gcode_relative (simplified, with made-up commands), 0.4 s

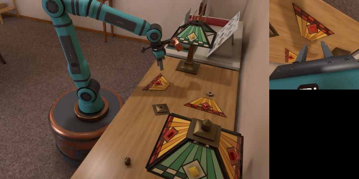R 445 294 133, 17 16 -97, -81 59 -4, 46. Base. Camera 1061 -620 809, -53 58 -62, 74 68 1

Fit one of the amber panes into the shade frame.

G91 G1 X1.7 Y-2.8 Z-63.2 A1.5 B0.7 C-0.4 S46.2
